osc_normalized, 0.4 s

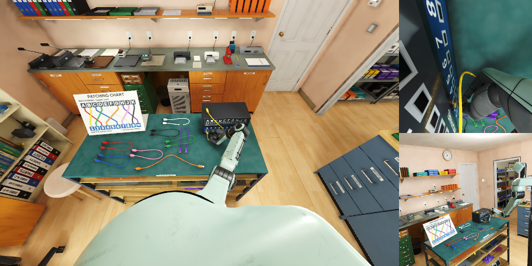R 578 -410 913, 90 42 -12, -20 16 -97, 0, tips 15 46 148, 21 69 151, 9 54 76, -13 52 68. Base. Head -31 52. Camera 92 -38 1677, 53 -32 -79, -51 -86 0

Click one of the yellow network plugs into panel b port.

[0.031, -0.003, 0.004, 0.000, 0.034, -0.059, 1.00, 0.000, 0.000, 0.000, 0.000, 0.000, 0.000, 0.000, 0.000, 0.000, 0.000, 0.000, 0.000, 0.000, 0.000, 0.000, 0.000, 0.000]
